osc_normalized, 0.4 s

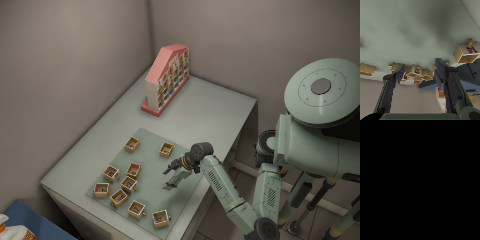R 640 180 103, 56 21 -80, -35 94 0, 64. Base. Camera 406 774 1255, 18 -62 -76, -97 -26 -1

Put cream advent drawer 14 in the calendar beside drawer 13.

[-0.235, 0.542, -0.033, 0.007, -0.030, 0.194, -0.07, 0.000, 0.000, 0.000]
